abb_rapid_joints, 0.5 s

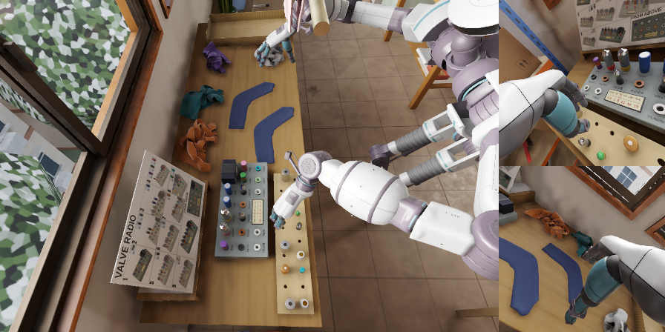R joints 87 58 -39 119 -123 92 -135, 708 -295 1052, 0 0 -100, 100 0 0, 119, tips 21 -14 152, 30 130 154, 6 130 155. L joints 139 61 -119 111 56 -81 104, 745 397 935, 1 0 -100, -66 -75 -1, 28, tips 21 -34 153, 34 -82 155, 9 -82 154. Torso joints 398. Base. Camera 817 735 1867, 4 -51 -86, -100 4 -7
T_ROB_R: MoveAbsJ [87.1,58.1,-38.8,119.2,-123.1,92.1,-135.3], vmax, fine, tool0;
T_ROB_R: g_MoveTo 119.0;
T_ROB_R: Set_thumb [21.3,-13.5,151.9];
T_ROB_R: Set_index [30.0,129.6,153.6];
T_ROB_R: Set_middle [5.7,130.3,154.5];
T_ROB_L: MoveAbsJ [138.7,60.8,-118.8,110.7,56.5,-81.4,103.9], vmax, fine, tool0;
T_ROB_L: g_MoveTo 27.8;
T_ROB_L: Set_thumb [20.9,-33.9,152.7];
T_ROB_L: Set_index [33.9,-82.1,154.5];
T_ROB_L: Set_middle [8.7,-82.1,154.3];
Set_torso [398.2];
Set_base [0.0,0.0,0.0];

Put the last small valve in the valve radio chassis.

T_ROB_R: MoveAbsJ [87.0,58.1,-38.9,119.2,-123.3,92.1,-135.3], vmax, fine, tool0;
T_ROB_R: Set_index [30.0,129.5,153.6];
T_ROB_L: MoveAbsJ [137.4,67.0,-119.9,119.0,52.3,-83.2,106.9], vmax, fine, tool0;
T_ROB_L: Set_thumb [20.9,-33.6,152.8];
T_ROB_L: Set_index [33.8,-82.3,154.5];
T_ROB_L: Set_middle [9.2,-82.0,154.3];
Set_torso [399.0];
Set_base [0.0,0.1,0.0];
